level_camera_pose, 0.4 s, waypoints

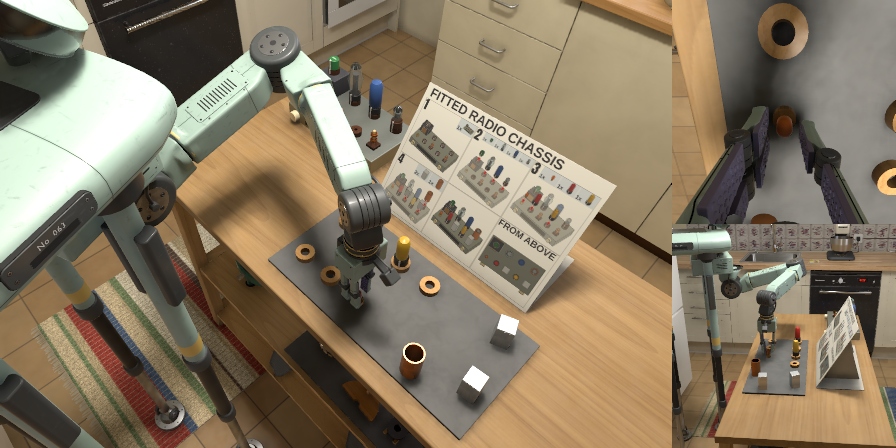R 44 853 531, 0 100 0, 74 0 68, 27. Base. Camera 908, 0 77 63, 100 0 0
R511713383500600500574500568027 B500500500

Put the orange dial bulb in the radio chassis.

R511716383500600500574500568027
